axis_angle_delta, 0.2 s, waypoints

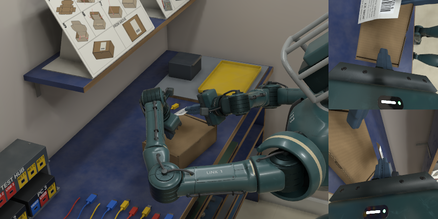R 496 50 980, 91 4 -41, 41 1 91, 0. L 503 153 932, 9 -43 -90, -100 -3 -9, 0. Base. Camera -375 1181 1851, 56 -64 -52, -77 -64 -4

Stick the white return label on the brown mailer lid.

right position: -0.1 0.6 -0.1; rotation: 0.61 0.04 0.79 0.1; gripper: 0.0
left position: 0.0 -0.1 0.0; rotation: 0.97 -0.15 -0.19 0.2
base: 0.0 0.0 0.0
